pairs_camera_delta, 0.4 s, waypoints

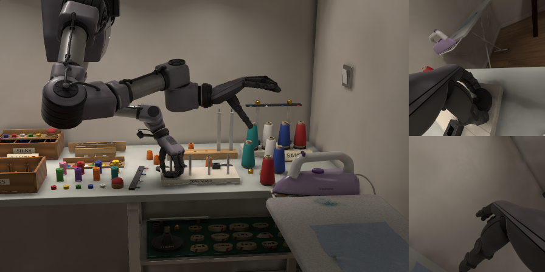R 153 -77 1371, 81 58 5, 58 -81 -11, 96, tips 15 -12 123, 26 105 124, 5 106 125, -16 106 122, -40 102 103. L -128 139 2000, 0 97 25, -78 -16 61, 51, tips 15 -10 124, 23 -77 126, 5 -76 126, -12 -43 56, -28 -40 51. Base. Camera 704, 1 -96 -26

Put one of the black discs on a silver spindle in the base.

R: position x=+0 y=+0 z=+0 rotation rx=+0.1 ry=-0.1 rz=-0.4 thumb thumb_x=+0 thumb_y=+0 thumb_z=+0 index index_x=+0 index_y=+0 index_z=+0 ring ring_x=+0 ring_y=+0 ring_z=+0 | L: position x=+0 y=-24 z=-6 rotation rx=+0.3 ry=-0.2 rz=+0.2 grip=+4 thumb thumb_x=+0 thumb_y=+3 thumb_z=+0 index index_x=+0 index_y=-4 index_z=+0 middle middle_x=+0 middle_y=-4 middle_z=+0 ring ring_x=+0 ring_y=+1 ring_z=+0 little little_x=+0 little_y=+1 little_z=+1 | base forward=+0 left=+0 turn_left=+0.0
